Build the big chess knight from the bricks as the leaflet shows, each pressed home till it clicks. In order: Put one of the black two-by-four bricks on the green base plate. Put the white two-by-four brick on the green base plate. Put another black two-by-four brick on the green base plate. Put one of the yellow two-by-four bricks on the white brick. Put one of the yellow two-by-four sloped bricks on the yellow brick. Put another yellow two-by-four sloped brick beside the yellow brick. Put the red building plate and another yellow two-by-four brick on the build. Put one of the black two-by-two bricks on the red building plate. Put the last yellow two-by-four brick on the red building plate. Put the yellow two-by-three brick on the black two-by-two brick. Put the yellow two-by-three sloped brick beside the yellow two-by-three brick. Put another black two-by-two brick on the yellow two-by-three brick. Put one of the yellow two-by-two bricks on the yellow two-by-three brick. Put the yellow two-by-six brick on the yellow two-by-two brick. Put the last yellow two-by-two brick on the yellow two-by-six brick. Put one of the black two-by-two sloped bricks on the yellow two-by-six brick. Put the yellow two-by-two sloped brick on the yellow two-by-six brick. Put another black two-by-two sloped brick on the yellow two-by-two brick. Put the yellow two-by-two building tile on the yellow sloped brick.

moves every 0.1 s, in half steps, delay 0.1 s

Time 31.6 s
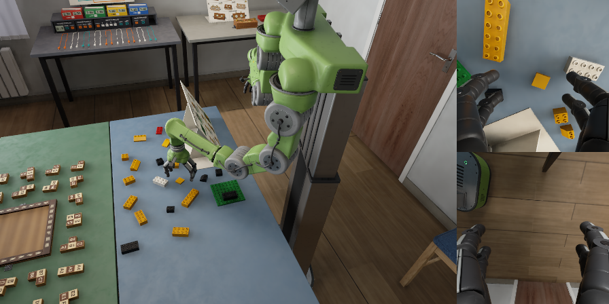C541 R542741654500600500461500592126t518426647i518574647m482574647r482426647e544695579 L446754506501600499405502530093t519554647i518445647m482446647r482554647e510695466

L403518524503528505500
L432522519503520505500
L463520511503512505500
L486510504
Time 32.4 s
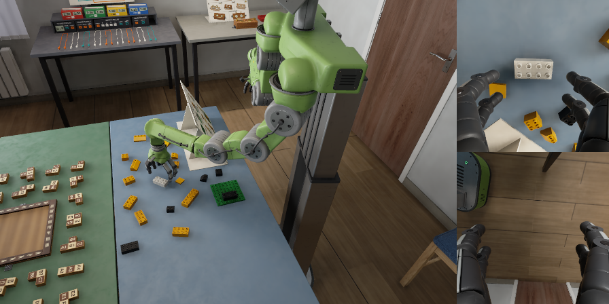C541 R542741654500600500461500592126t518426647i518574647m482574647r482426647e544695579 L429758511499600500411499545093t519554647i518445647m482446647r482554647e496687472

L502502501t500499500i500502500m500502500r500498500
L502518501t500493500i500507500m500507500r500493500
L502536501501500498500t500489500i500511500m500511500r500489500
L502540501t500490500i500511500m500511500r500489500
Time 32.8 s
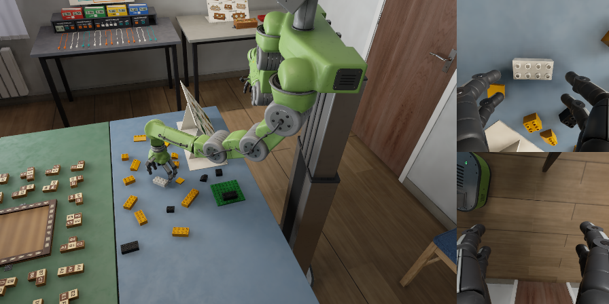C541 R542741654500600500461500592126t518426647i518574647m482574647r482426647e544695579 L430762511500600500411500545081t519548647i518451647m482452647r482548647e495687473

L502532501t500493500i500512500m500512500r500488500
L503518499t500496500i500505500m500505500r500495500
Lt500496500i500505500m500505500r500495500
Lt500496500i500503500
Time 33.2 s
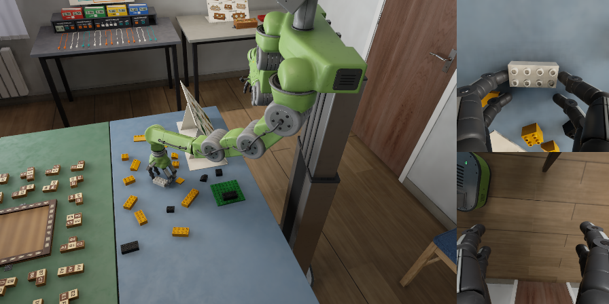C541 R542741654500600500461500592126t518426647i518574647m482574647r482426647e544695579 L429767512501600500411500545065t519541647i518460647m482461647r482539647e494686474

Lt500499500m500503500r500497500
Lt500491499i500514498m500514498r500486498
Lt500484496i500525494m500524494r500476494
L503498499t500479495i500530492m500528492r500472492
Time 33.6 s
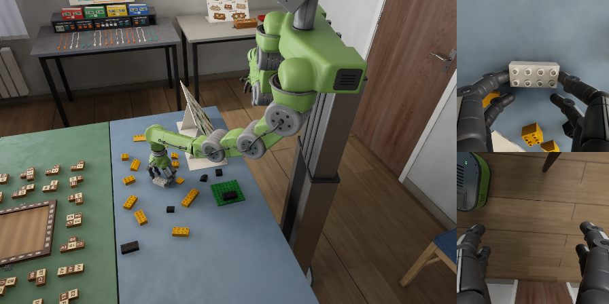C541 R542741654500600500461500592126t518426647i518574647m482574647r482426647e544695579 L429767512500600500411500545059t519538647i518464647m482473645r482527645e494687473

L508492496500498500500t500474493i500535488m500526490r500474490
L516484497500496500500i500536488m500516494r500484494
L535478495500490500500t500469491i500542485m500513495r500487495
L559476493500482500500m500508498r500492498
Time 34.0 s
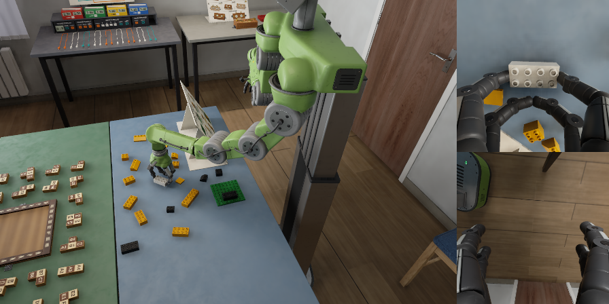C541 R542741654500600500461500592126t518426647i518574647m482574647r482426647e544695579 L433764511500600500409500542057t519537646i518464646m482494638r482506638e498689472

L587474487500474500500m500508497
L608472486500468500500
L619476485498464499500m500509496r500491496
L621480486499464497500
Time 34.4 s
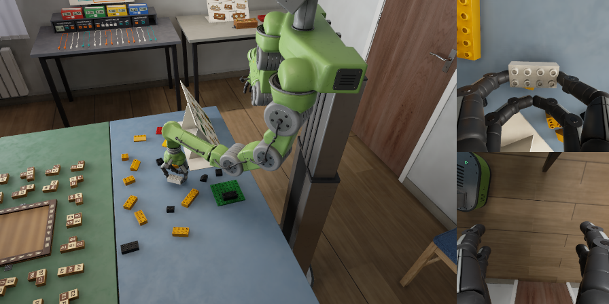C541 R542741654500600500461500592126t518426647i518574647m482574647r482426647e544695579 L453759509499600500402499522057t519537646i518464646m482494639r482506639e517699464

L621484486499464497500
L621488486499464497500
L621492486499462497500
L621494486499462496500
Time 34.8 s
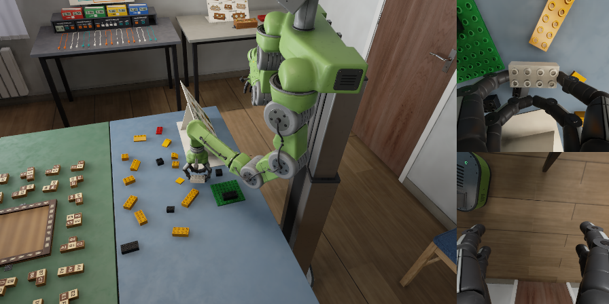C541 R542741654500600500461500592126t518426647i518574647m482574647r482426647e544695579 L477756506499600500400499496057t519537646i518464646m482494640r482506640e534704454

L614500486501466496500
L606508487501468498500
L580518489499476497500
L551524494499484497500
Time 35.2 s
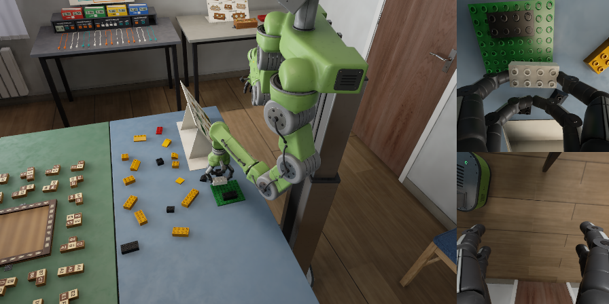C541 R542741654500600500461500592126t518426647i518574647m482574647r482426647e544695579 L498757503499600500403499474057t519537646i518464646m482494640r482506640e546706444

L527520496
hold
hold
hold
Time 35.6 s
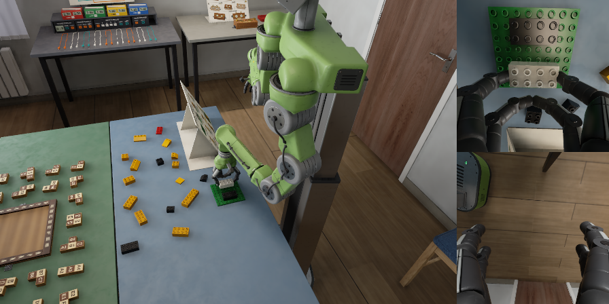C541 R542741654500600500461500592126t518426647i518574647m482574647r482426647e544695579 L501759503500600500404500471057t519537646i518464646m482494640r482506640e547707442

L504504487501498498500
L508508475
L509516473500498500500
L507520479
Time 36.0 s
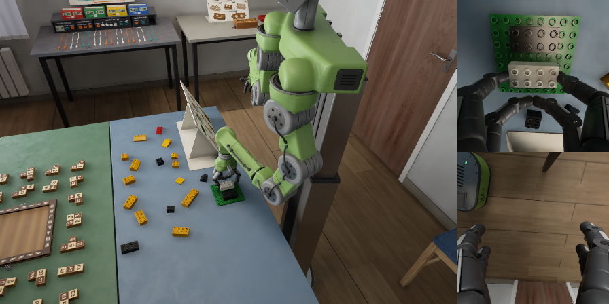C541 R542741654500600500461500592126t518426647i518574647m482574647r482426647e544695579 L502761500501600500405501470057t519537646i518464646m482494640r482506640e549707440

L504518487
L502514494
L501510498
L501508498
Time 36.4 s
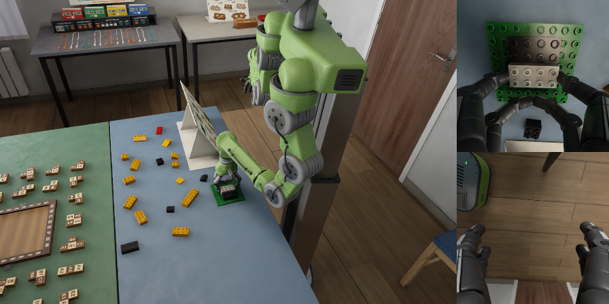C541 R542741654500600500461500592126t518426647i518574647m482574647r482426647e544695579 L503764498501600500405501469057t519537646i518464646m482494640r482506640e550708438

L501504496
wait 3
L504502495
hold
L501504496
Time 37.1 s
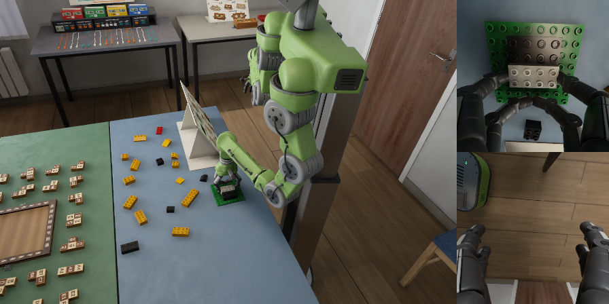C541 R542741654500600500461500592126t518426647i518574647m482574647r482426647e544695579 L503764498500600500405500469057t519537646i518464646m482494640r482506640e551708438

hold
L501502496
hold
hold
L502512494508500503500
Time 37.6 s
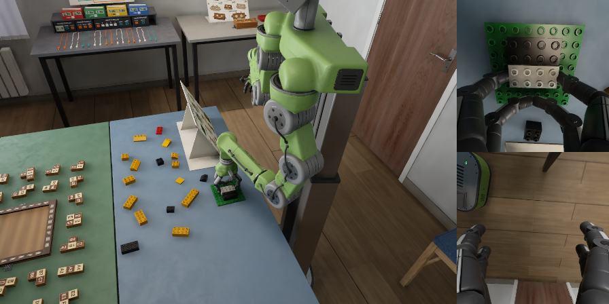C541 R542741654500600500461500592126t518426647i518574647m482574647r482426647e544695579 L503765498501600500405500469057t519537646i518464646m482494640r482506640e551708438

L502520494513500504500
L505528491519500506500
L506534489521500507500
L506536489515500505500
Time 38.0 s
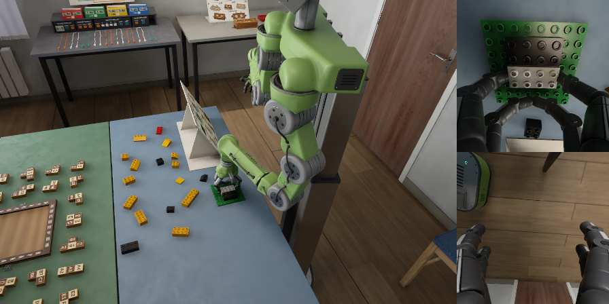C541 R542741654500600500461500592126t518426647i518574647m482574647r482426647e544695579 L503765498497599510405500470057t519536646i518464645m482494640r482506640e556708433

hold
hold
hold
L501522496486502491500t500477496i500532493m500507497r500493497
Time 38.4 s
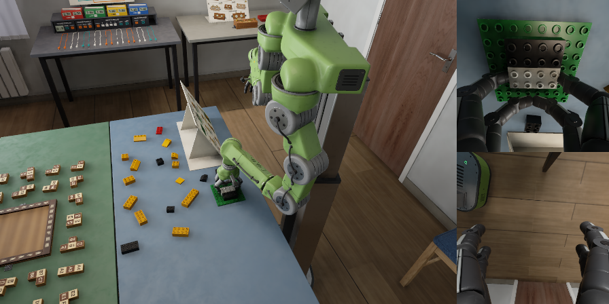C541 R542741654500600500461500592126t518426647i518574647m482574647r482426647e544695579 L503765498494599513405499469057t519537645i518464644m482494640r482506640e557708431

L498508499473502487500t500492499i500512499m500502499r500498499
L497504501478500490500t500501500i500500501m500499500r500501500
Li500499500m500499500r500501500
Lt500502500i500499500m500498500r500502500
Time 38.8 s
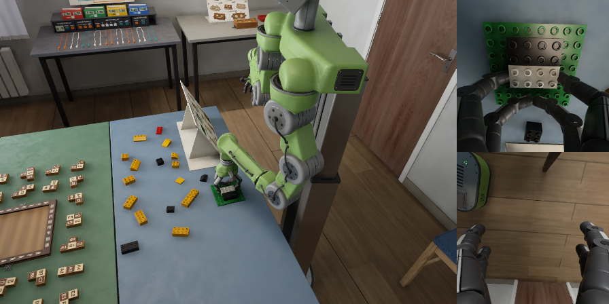C541 R542741654500600500461500592126t518426647i518574647m482574647r482426647e544695579 L503765498500600499405500470060t519539646i518463645m482493640r482507640e551708438

Lt500502500i500499500m500498500r500502500
Lt500501500m500499500r500501500
Lt500507500i500493501m500487503r500513503
L501500498t500512501i500485502m500472506r500528506
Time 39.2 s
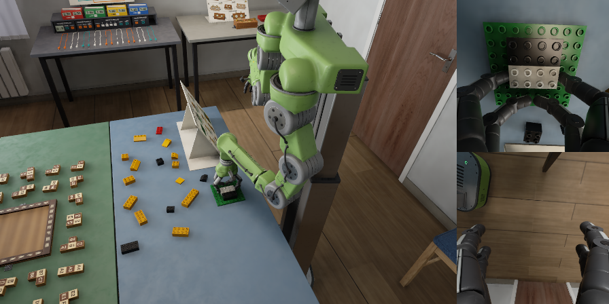C541 R542741654500600500461500592126t518426647i518574647m482574647r482426647e544695579 L503765498500600500405500470063t518540646i518462645m482491640r482509640e551708438

Lt500517501i500477501m500462506r500538506
Lt500514501i500473500m500466504r500534504
Lt500507500i500487500m500476501r500524501
Lt500501500m500484500r500520500
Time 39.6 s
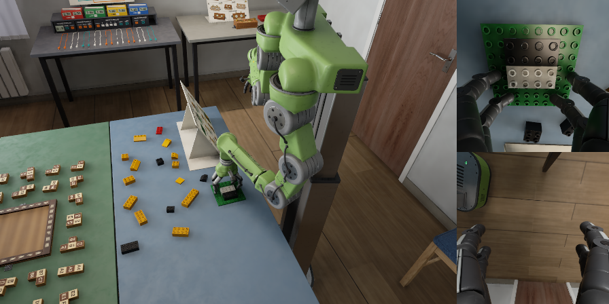C541 R542741654500600500461500592126t518426647i518574647m482574647r482426647e544695579 L503765498500600500405500470103t518558647i518439647m482457647r482542647e551708438

Lt500497500i500506500m500485499r500517499
Lt500496500i500508500m500482499r500519499
Li500508500m500482498r500517498
L501498498m500496500r500501500
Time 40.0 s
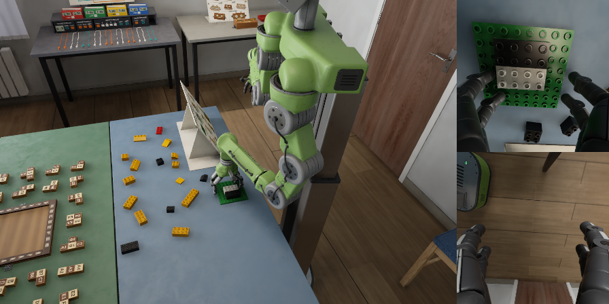C541 R542741654500600500461500592126t518426647i518574647m482574647r482426647e544695579 L503765498500600500405500470099t518555647i518440646m482446647r482558646e551708438

L501484498i500507501m500497500r500495501
L499464497i500507501m500499500r500493501
L489444490i500503500m500502500
L472436476i500501500m500504500
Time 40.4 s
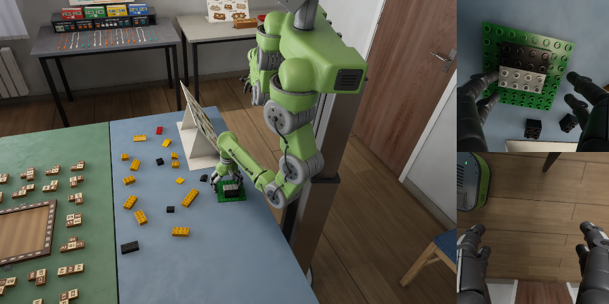C541 R542741654500600500461500592126t518426647i518574647m482574647r482426647e544695579 L503760497500600500405500470092t518554647i518447647m482442647r482555647e551707438

L444450454i500499500
L415474432
L399492418
L396498414498498499500
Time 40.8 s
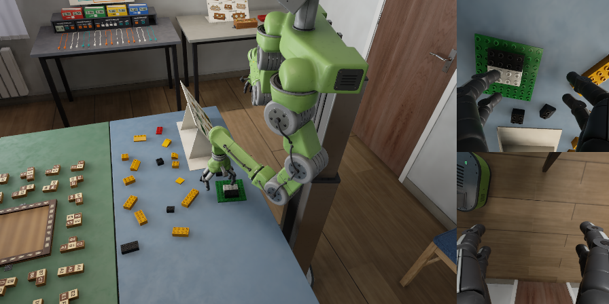C541 R542741654500600500461500592126t518426647i518574647m482574647r482426647e544695579 L490752487500600501405501470092t518554647i518447647m482446646r482554647e549705442

L396502414
L396504414
L396504414499498502500
L396504414
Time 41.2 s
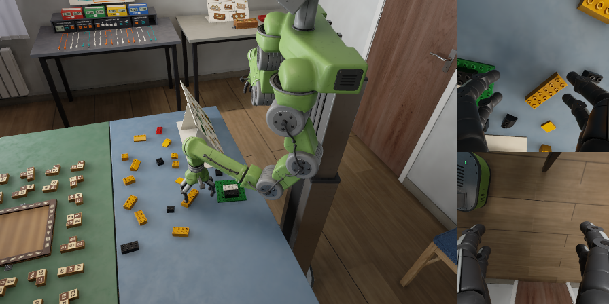C541 R542741654500600500461500592126t518426647i518574647m482574647r482426647e544695579 L468753470502600501405502469092t518554647i518446647m482446647r482554647e537704446

L396506414
L396508414
L396508414497498503500
L396508413
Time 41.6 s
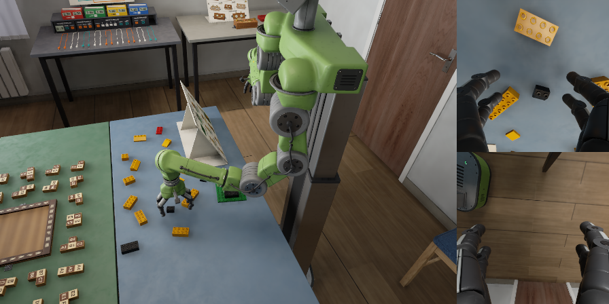C541 R542741654500600500461500592126t518426647i518574647m482574647r482426647e544695579 L447754453502600501405502468092t518554647i518446647m482446647r482554647e519701445

L396510414
L396510414
L401510418
L410510423499498504500
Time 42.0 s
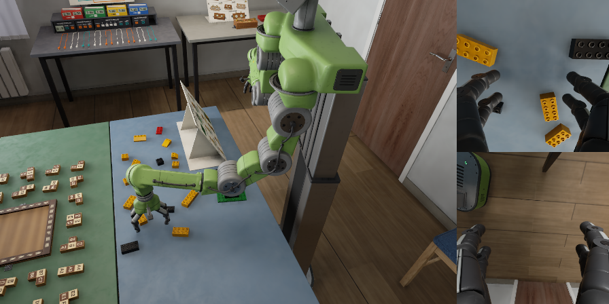C541 R542741654500600500461500592126t518426647i518574647m482574647r482426647e544695579 L425757436502600500406502467092t518554647i518446647m482446647r482554647e498693440

L430512439
L449510456
L472506476
L489502490
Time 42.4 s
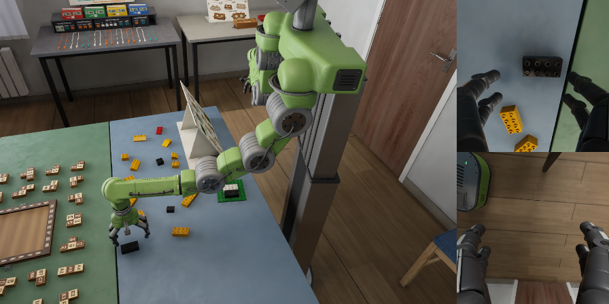C541 R542741654500600500461500592126t518426647i518574647m482574647r482426647e544695579 L411759425502600500406501467092t518554647i518446647m482446647r482554647e486685435

hold
hold
L501514498501498503500t500499500i500501500m500502500r500499500
L499532497t500493500i500507500m500508500r500493500
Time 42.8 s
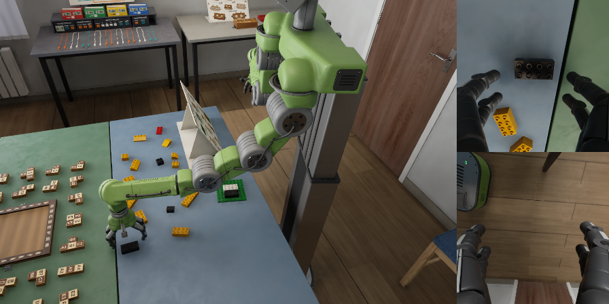C541 R542741654500600500461500592126t518426647i518574647m482574647r482426647e544695579 L411759425500600500406500466092t518554647i518446647m482446647r482554647e486685435

L501536498t500488500i500512500m500512500r500489500
L501526498i500512500m500512500r500488500
L503514499t500493500i500512500m500511500r500488500
L503502499t500496500i500505500m500505500r500495500
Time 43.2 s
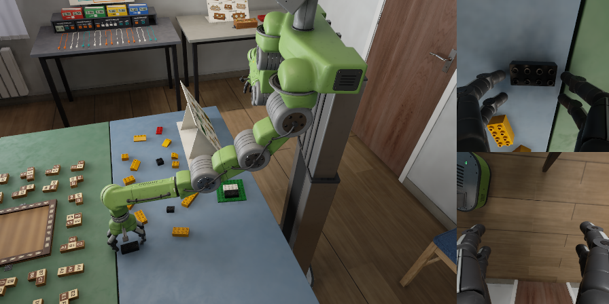C541 R542741654500600500461500592126t518426647i518574647m482574647r482426647e544695579 L410766425500600500406500466070t518543647i518457647m482457646r482543647e485685435

Lt500496500i500505500m500505500r500495500
Lt500496500r500497500
Lt500499500i500502500m500502500r500498500
Lt500490498i500516497m500515497r500485497
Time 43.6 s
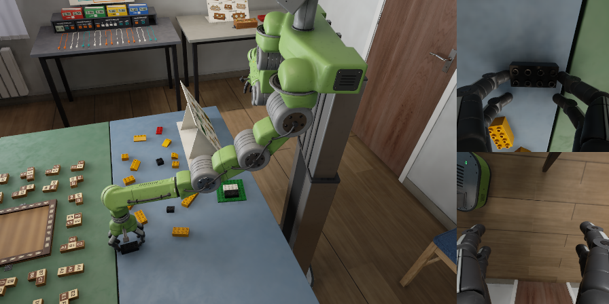C541 R542741654500600500461500592126t518426647i518574647m482574647r482426647e544695579 L410766425500600500406500466062t518540647i518462647m482463647r482538647e485685435

Lt500481496i500529493m500527493r500473493
L504490501t500474493i500538487m500535488r500465488
L510482508t500474493i500537488m500525491r500475491
L527474522t500468491i500542485m500517493r500482493
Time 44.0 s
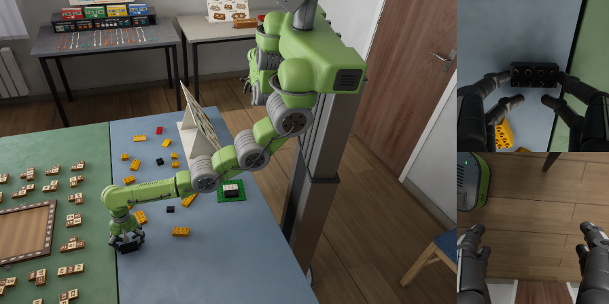C541 R542741654500600500461500592126t518426647i518574647m482574647r482426647e544695579 L410765425500600500406500466057t518538646i518465646m482491639r482509639e486686435

L544470538m500507498r500492498
L565468558
L578470575500502500500
L587478582
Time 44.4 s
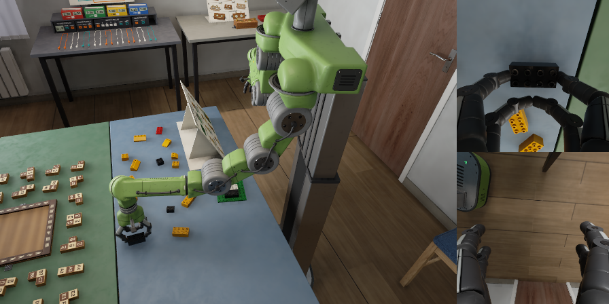C541 R542741654500600500461500592126t518426647i518574647m482574647r482426647e544695579 L420759434499600500406499466057t518537646i518464646m482494639r482506639e501695441

L588482584
L590486585
L590488585501502496500
L590492585
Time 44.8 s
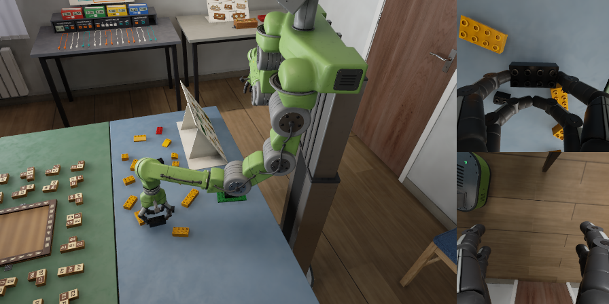C541 R542741654500600500461500592126t518426647i518574647m482574647r482426647e544695579 L438755452498600500406498466057t518537646i518464646m482494639r482506639e518701446

L590492585
L590494585
L590496585503502499500
L590498585
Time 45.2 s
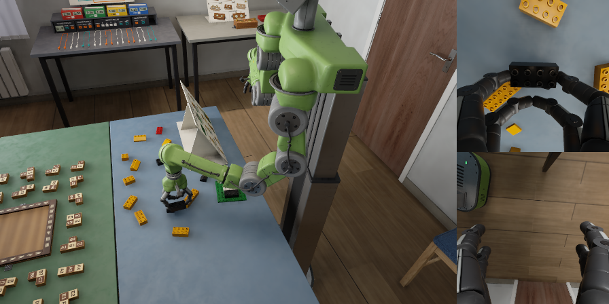C541 R542741654500600500461500592126t518426647i518574647m482574647r482426647e544695579 L457753470499600500406499467057t518537646i518464646m482494639r482506639e532704448

L590500585
L590502585
L590504585
L590506585501502498500
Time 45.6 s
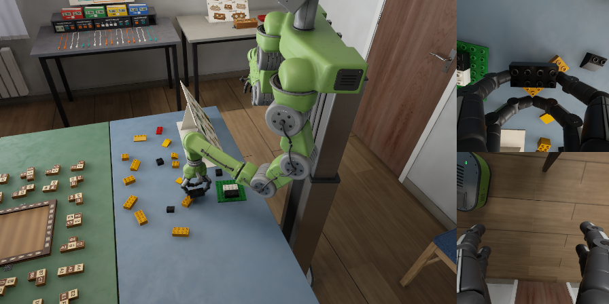C541 R542741654500600500461500592126t518426647i518574647m482574647r482426647e544695579 L475753487499600500405499468057t518537646i518464646m482494639r482506639e541705447

L588508584
L583514579
L575516572
L558522553
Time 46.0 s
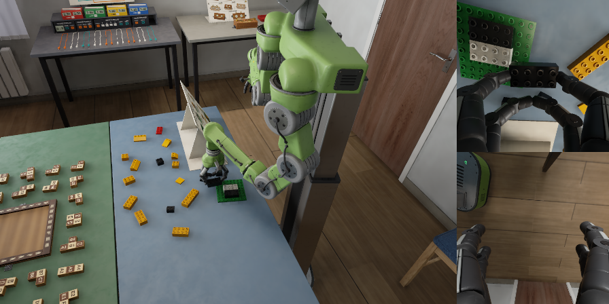C541 R542741654500600500461500592126t518426647i518574647m482574647r482426647e544695579 L492755504499600499405498469057t518537646i518464646m482494639r482506639e543707447

L537522534
L520516515
L507506504
L502500501503502499500
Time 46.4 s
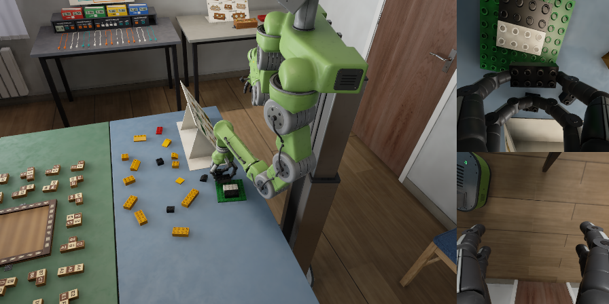C541 R542741654500600500461500592126t518426647i518574647m482574647r482426647e544695579 L499759510499600500405499469057t518537646i518464646m482494639r482506639e543707448

hold
hold
L501496498
L502490501
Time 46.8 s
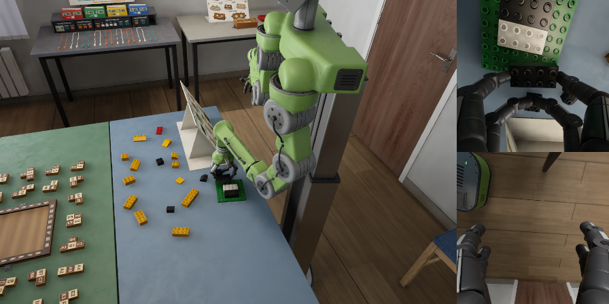C541 R542741654500600500461500592126t518426647i518574647m482574647r482426647e544695579 L499759511500600501405500469057t518537646i518464646m482494639r482506639e543707448

L509482503500506500500
L518482508500514500500
L528494511500522500500
L531508515498524499500
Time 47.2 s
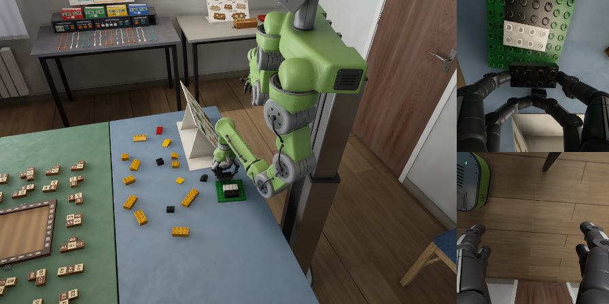C541 R542741654500600500461500592126t518426647i518574647m482574647r482426647e544695579 L502756513500600501402500478057t518537646i518464646m482494639r482506639e543707448

L526518511498518499500
L515518507500512500500
L506512502
hold
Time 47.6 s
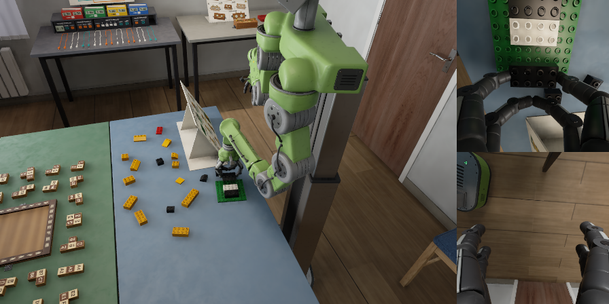C541 R542741654500600500461500592126t518426647i518574647m482574647r482426647e544695579 L506759514500600500401500488057t518537646i518464646m482494639r482506639e544707448

hold
hold
L503504484
L505508472500498500500
L506510470
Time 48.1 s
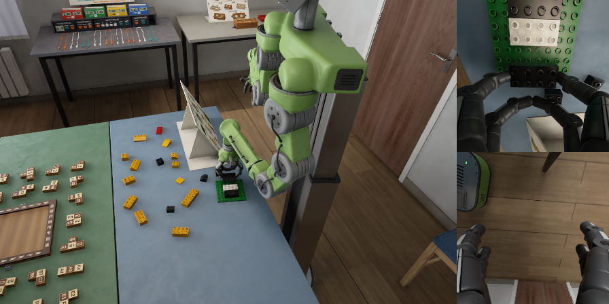C541 R542741654500600500461500592126t518426647i518574647m482574647r482426647e544695579 L506760513500600500401500488057t518537646i518464646m482494639r482506639e545708446

L503510478
L503512486
L500512494
L501510496
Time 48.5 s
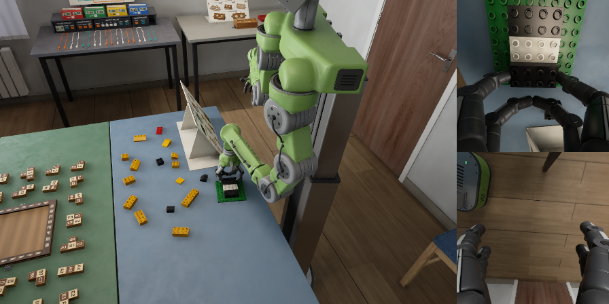C541 R542741654500600500461500592126t518426647i518574647m482574647r482426647e544695579 L506762509500600500401500487057t518537646i518464646m482494639r482506639e546708443

L501508498
hold
hold
hold
